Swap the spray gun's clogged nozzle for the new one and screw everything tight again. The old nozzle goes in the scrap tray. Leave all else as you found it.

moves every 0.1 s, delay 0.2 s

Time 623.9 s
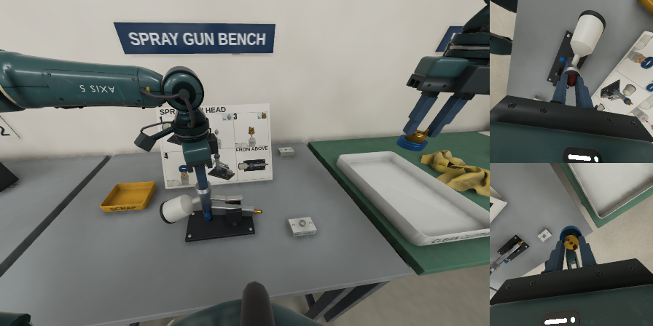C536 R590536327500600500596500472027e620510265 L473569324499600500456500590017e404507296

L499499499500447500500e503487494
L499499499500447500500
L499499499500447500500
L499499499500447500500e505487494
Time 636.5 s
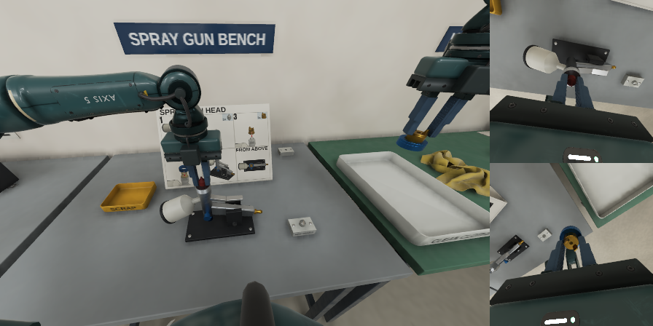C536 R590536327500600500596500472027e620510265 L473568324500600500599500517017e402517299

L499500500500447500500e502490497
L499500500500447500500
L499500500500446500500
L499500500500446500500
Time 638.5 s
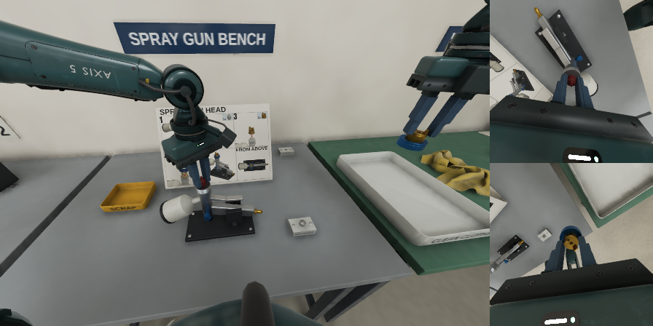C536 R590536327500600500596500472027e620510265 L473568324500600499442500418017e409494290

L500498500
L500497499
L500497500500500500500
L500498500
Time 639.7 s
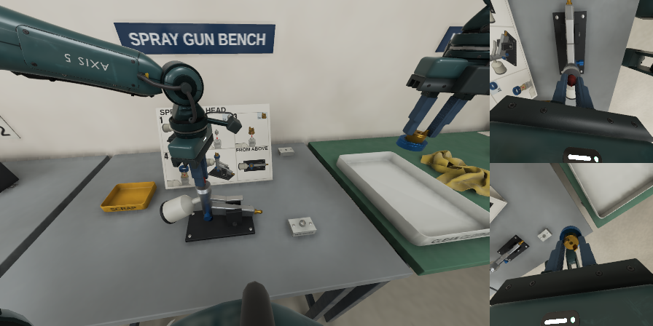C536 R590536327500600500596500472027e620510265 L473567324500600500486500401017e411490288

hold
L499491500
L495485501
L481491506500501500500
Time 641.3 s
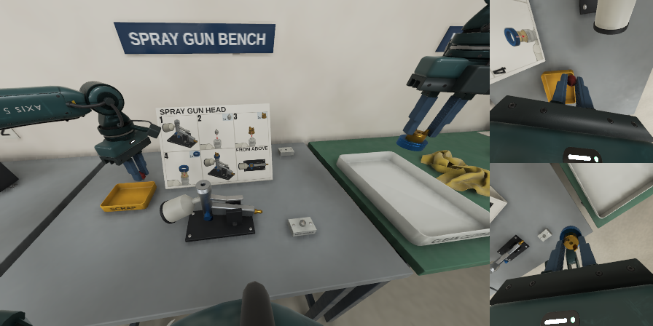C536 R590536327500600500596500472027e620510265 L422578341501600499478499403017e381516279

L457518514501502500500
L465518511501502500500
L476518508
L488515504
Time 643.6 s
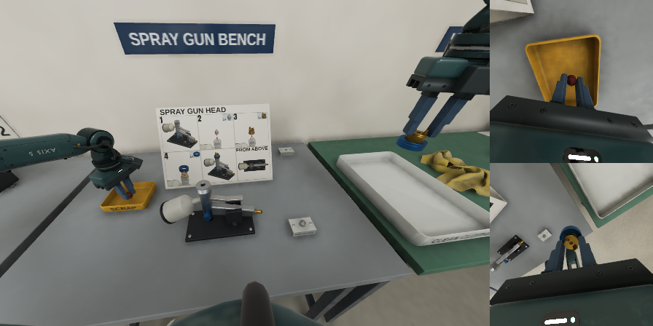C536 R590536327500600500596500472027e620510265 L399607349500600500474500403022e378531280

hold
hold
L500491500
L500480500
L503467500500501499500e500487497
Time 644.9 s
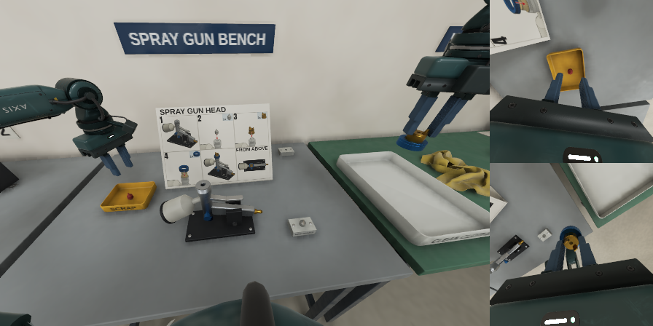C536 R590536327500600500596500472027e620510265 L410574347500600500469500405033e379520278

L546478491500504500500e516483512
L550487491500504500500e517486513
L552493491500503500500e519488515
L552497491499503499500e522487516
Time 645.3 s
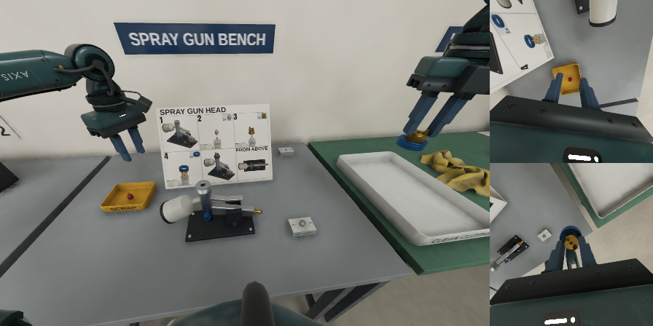C536 R590536327500600500596500472027e620510265 L427560343500600500463500407033e385512281

L552499490499503499500e524488517
L552500490500503500500
L553500490500504500500
L553500491500504499500
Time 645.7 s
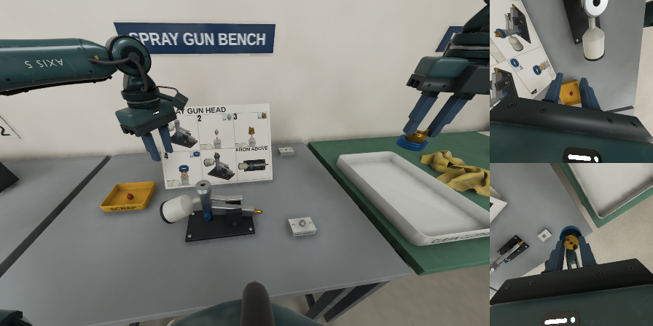C536 R590536327500600500596500472027e620510265 L449558339500600499459499409033e394507288

L552500491500503499500
L552500491500503499500
L552500490500503499500
L552500490500503500500
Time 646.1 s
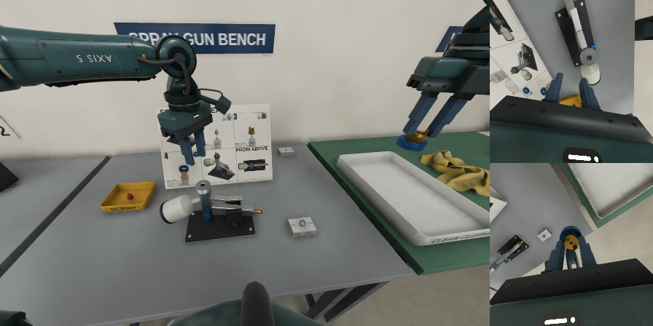C536 R590536327500600500596500472027e620510265 L472558335499600499454499411033e408503296

L552500491500503500500e543493510
L553500490500504499500e544494507
L552501490501504499500
L551505490501503500500
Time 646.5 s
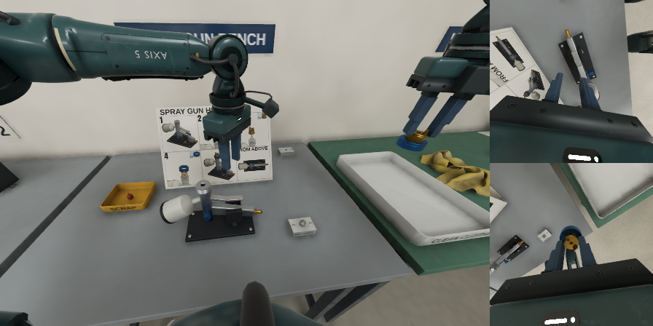C536 R590536327500600500596500472027e620510265 L494559331499600499450499413033e425500302

L551510490500503500500
L549517491500504499500
L545524492500504499500
L539533493500503500500
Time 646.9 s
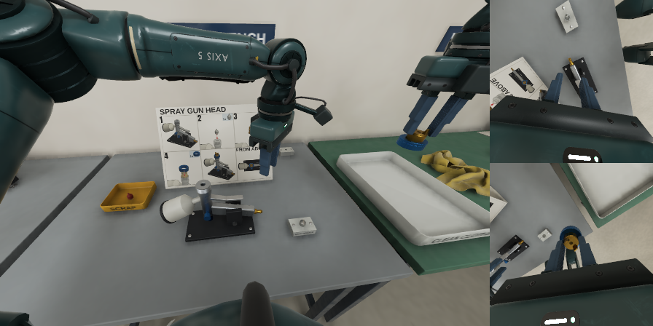C536 R590536327500600500596500472027e620510265 L516560326499600500446499416033e445500304

L533539494500503500500
L528543495501503499500
L524543496501503499500
L518539497500503500500
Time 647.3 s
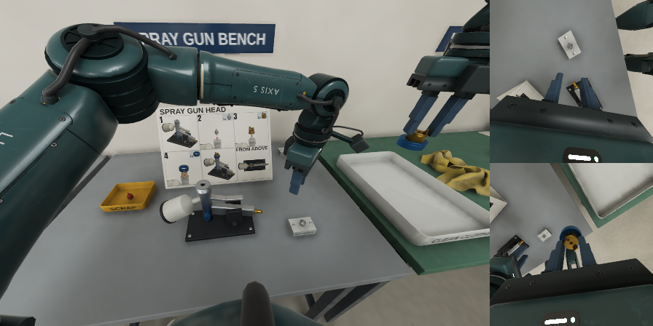C536 R590536327500600500596500472027e620510265 L534574323499600499441499419033e462508305

L512532498500502500500
L506522499
L501514500
L500507500
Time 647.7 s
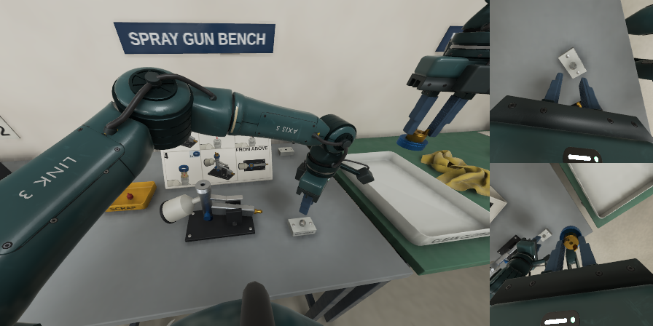C536 R590536327500600500596500472027e620510265 L542590322499600499438499421033e471518306

L500503500
L500501500
hold
hold
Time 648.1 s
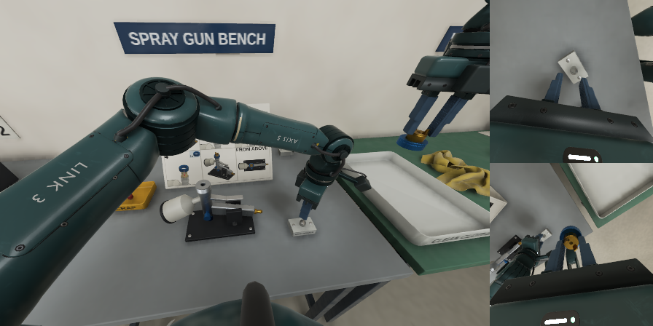C536 R590536327500600500596500472027e620510265 L542594322500600500438499421033e472520306

L499507498
L499515496500500499497
L499521496
L499522497
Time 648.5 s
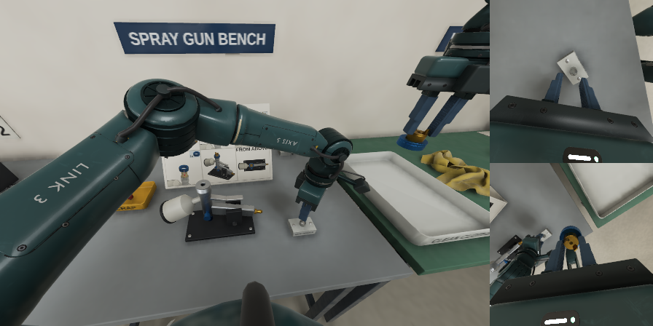C536 R590536327500600500596500472027e620510265 L542597321500600500438500421033e472520306

L500519498
L500513499
L500506500
hold
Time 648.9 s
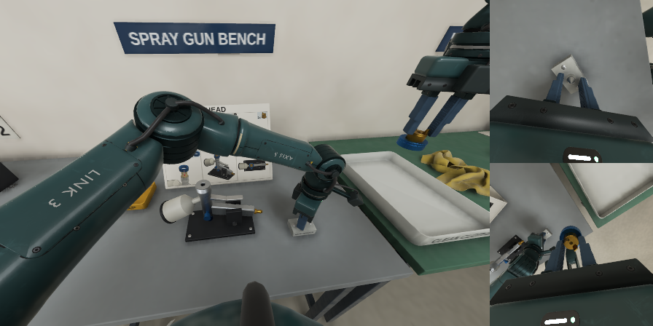C536 R590536327500600500596500472027e620510265 L542605320500600499438500421030e472524307

hold
L500500500500500500471
hold
hold
hold
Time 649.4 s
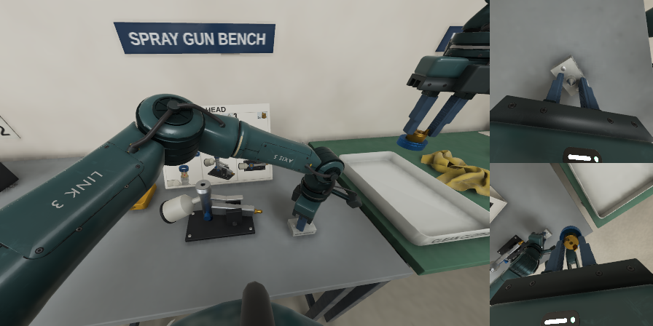C536 R590536327500600500596500472027e620510265 L542606320500600500438500421026e472525307

hold
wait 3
L500491500
L497482500500499500500
L486475501500495500500
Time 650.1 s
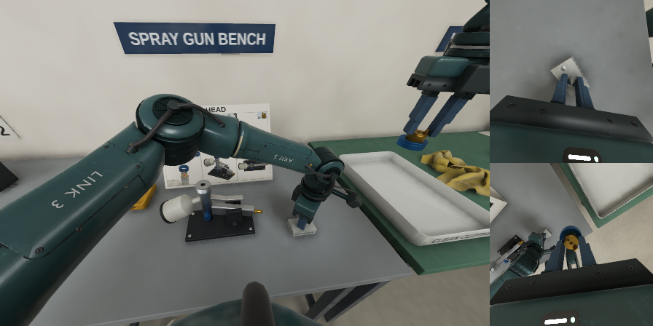C536 R590536327500600500596500472027e620510265 L542606320500600500438500421017e472525307

L473472502500491500500
L464471503500488500500
L459472502500487500500
L457473502499486500500
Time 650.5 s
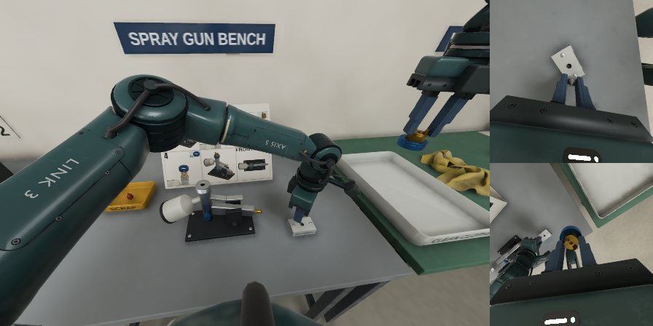C536 R590536327500600500596500472027e620510265 L536596320501600500444500417017e465518308

L456473502499486501500
L456473503500486501500
L456472503500485501500
L457472503499485500500
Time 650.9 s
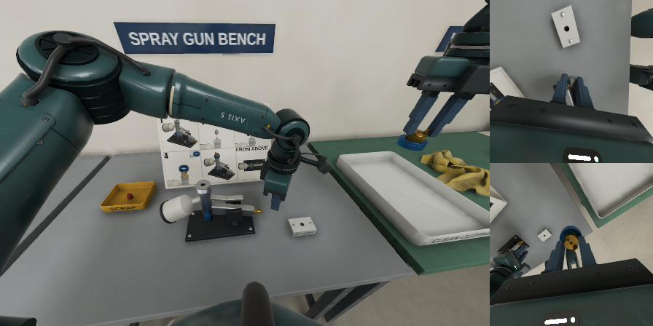C536 R590536327500600500596500472027e620510265 L518584321501600500462501408017e447507307

L457473502499486500500
L456473502500486501500
L456473503500486501500
L457474503500486500500
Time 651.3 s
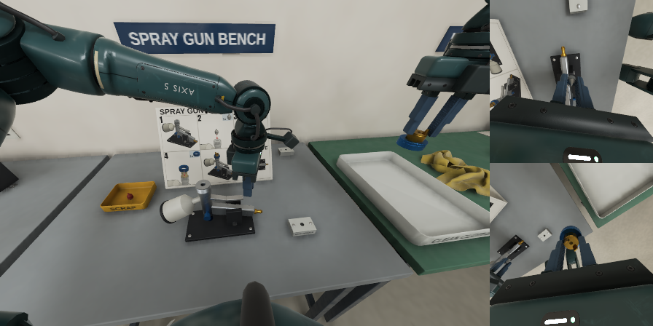C536 R590536327500600500596500472027e620510265 L500573323501600500482500402017e429499302

L459477502499487500500
L464483502499488501500e473494482
L471490502500491501500
L484499501500495501500
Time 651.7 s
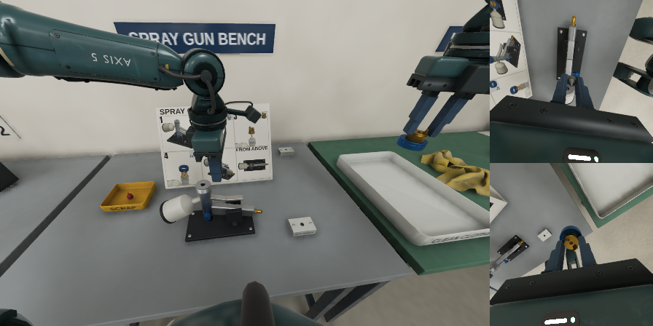C536 R590536327500600500596500472027e620510265 L481562324501600500503500400017e413496294

L495505500500498500500
L500506500
L500504501
hold
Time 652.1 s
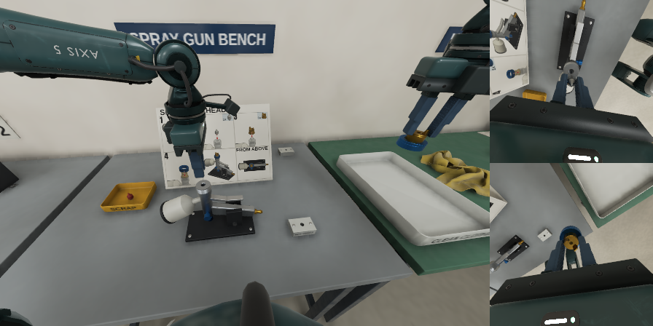C536 R590536327500600500596500472027e620510265 L473560324500600500512500401017e407495290

hold
hold
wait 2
L501508500
L501515500
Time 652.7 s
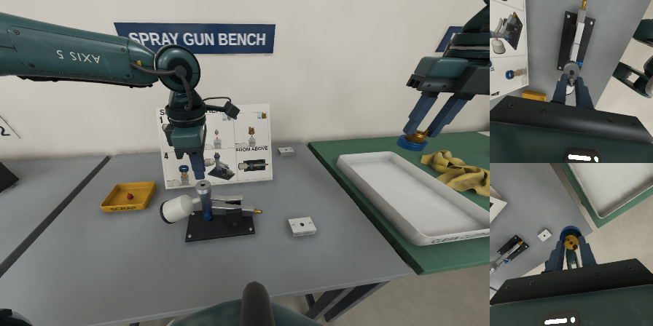C536 R590536327500600500596500472027e620510265 L473561324500600500512500401017e407496290

L501516499
L501512499
L500509500500500501500
L500507500
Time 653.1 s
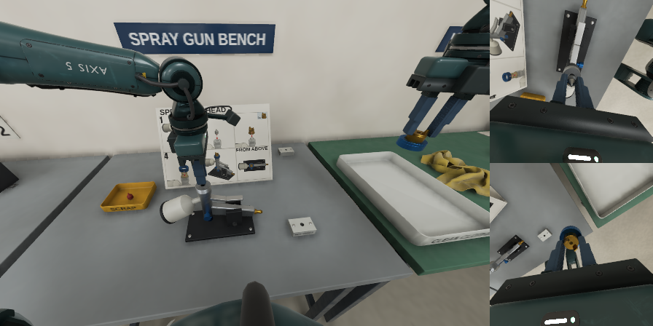C536 R590536327500600500596500472027e620510265 L474566324500600500512500401017e407497292

hold
hold
L501503500500523500500
L501503500500545500500
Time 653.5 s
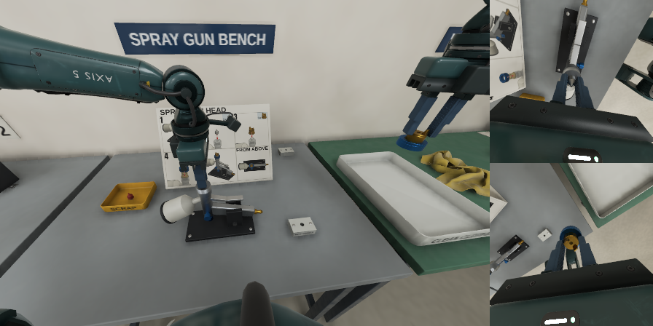C536 R590536327500600500596500472027e620510265 L474568324500600500512500401017e408498292

L501503500500555500500
L501503500500556500500e496512505
L501503501500555500500
L501503501500556500500
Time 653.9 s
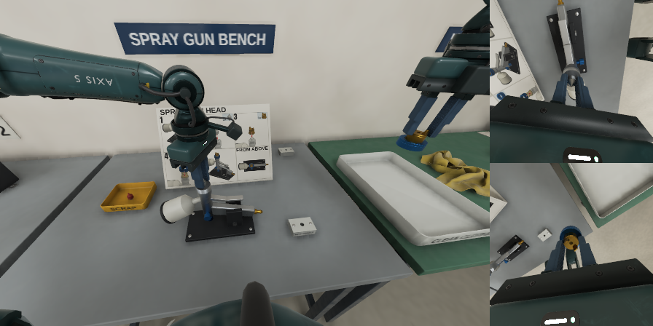C536 R590536327500600500596500472027e620510265 L474568324500600500461500408017e406502294

L501503501500556500500
L501503501500556500500e498511505
L501503501500556500500
L501503501500555500500
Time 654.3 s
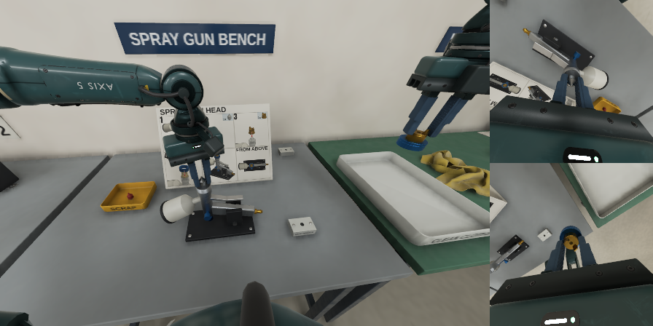C536 R590536327500600500596500472027e620510265 L474568324500600500406500465017e404507296

L501503501500555500500
L502503501500556500500e500509504
L502503501500556500500
L502503501500556500500
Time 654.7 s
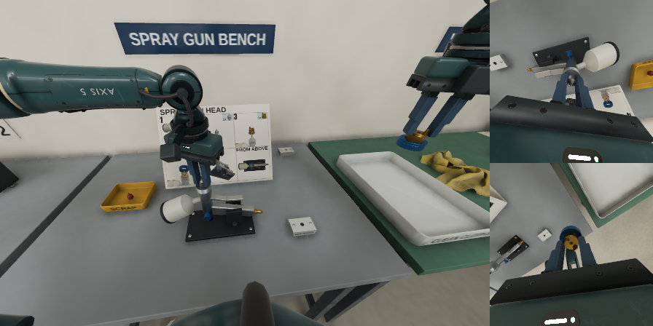C536 R590536327500600500596500472027e620510265 L474568324500600500410500544017e403511298

L502503501500556500500
L502503500500556500500e500508503
L502503500500556500500
L502503500500555500500
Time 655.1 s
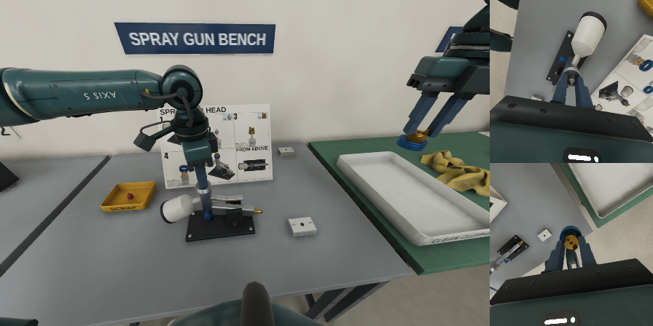C536 R590536327500600500596500472027e620510265 L474568324500600500471500596017e403515299

L502504500499555500500
L502504500499556500500e500508503
L502504500500556500500e501507503
L502503500500556500500e500508503
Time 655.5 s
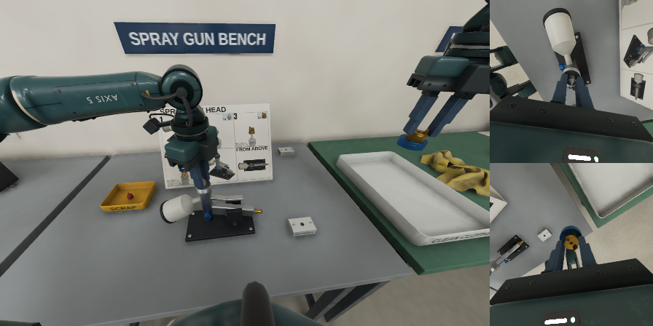C536 R590536327500600500596500472027e620510265 L473568324500600500549500587017e403518300

L502504500499556500500
L502504500499556500500
L501503500499556500500e500508502
L501503500499556500500
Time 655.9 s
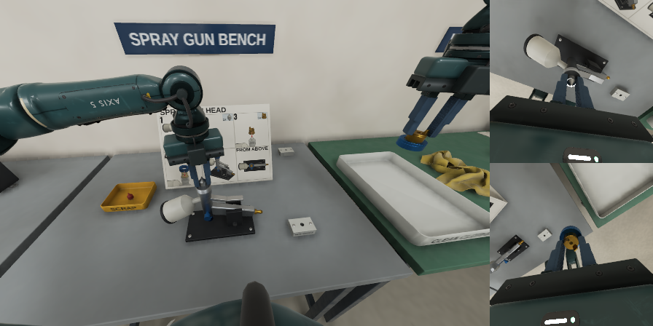C536 R590536327500600500596500472027e620510265 L474569324500600500597500524017e403521301

L501504500499556500500
L501504500499552500500
L501503500500533500500e501502501
L501503500500513500500
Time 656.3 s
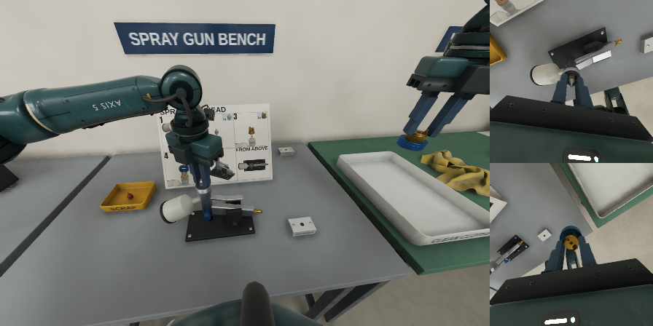C536 R590536327500600500596500472027e620510265 L474568324500600500584500445017e403525302

hold
hold
L500500500
hold
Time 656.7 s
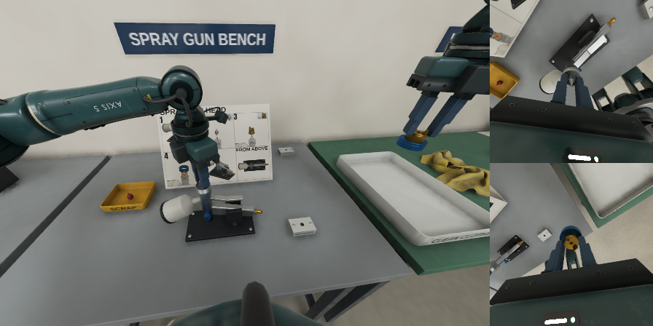C536 R590536327500600500596500472027e620510265 L474568324500600500564500423017e403525302

hold
hold
L500500500500500500510
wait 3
L500500500500498500500
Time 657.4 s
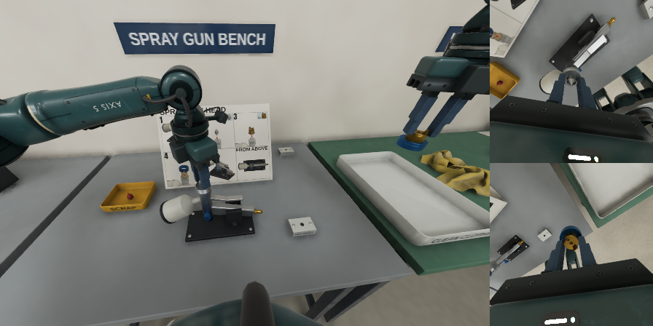C536 R590536327500600500596500472027e620510265 L473568324500600500564500423027e402525302

L501501500500482500500
L501503500500462500500
L500502500500451500500
L500501500500448500500e500492498
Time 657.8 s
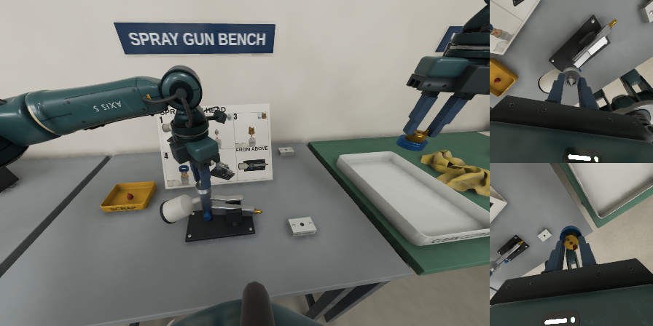C536 R590536327500600500596500472027e620510265 L474569324500600500572500430027e403525302

L500500500500447500500
L500500500500447500500
L500499500500447499500
L500499500500447499500e499492497
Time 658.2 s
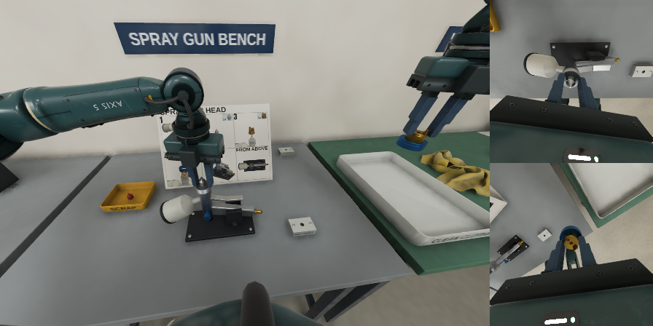C536 R590536327500600500596500472027e620510265 L474569324500600500600500498027e403522302

L500500499500447500500
L500500500500447500500
L500500500500447500500e500492497
L499499500500447500500
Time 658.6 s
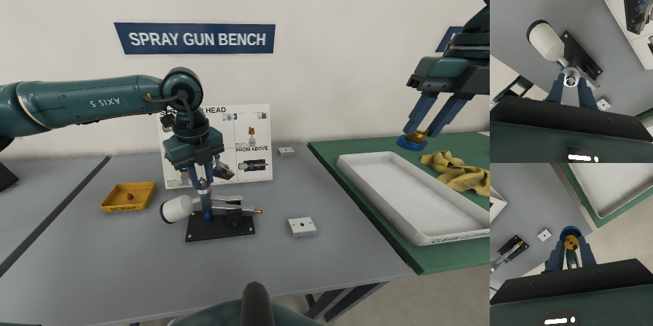C536 R590536327500600500596500472027e620510265 L474569324500600500572500569027e403520301

L500499500500447500500
L500500500500447500500
L500500500500447500500e499490496
L500500500500447500500
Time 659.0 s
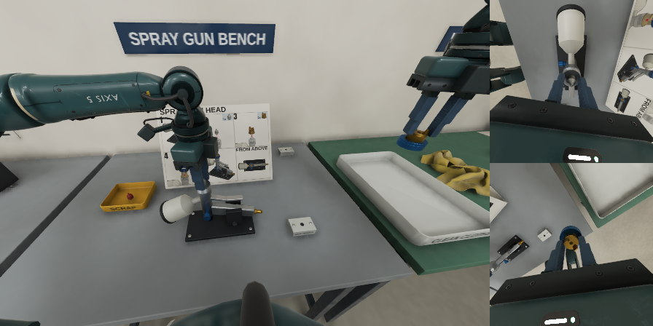C536 R590536327500600500596500472027e620510265 L474569324500600500502500600027e403516300

L500499500501447500500
L500499500501447500500
L500500500500447500500e501489496
L500500500500447500500
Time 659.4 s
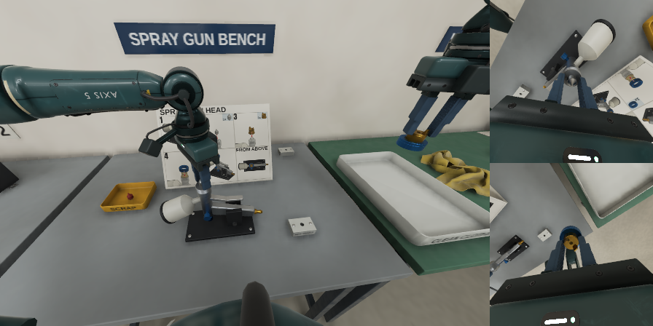C536 R590536327500600500596500472027e620510265 L474569324500600500430500572027e403513298

L500499500500447500500
L500499500500447500500
L500500500500447500500e502488495
L500500500500449500500
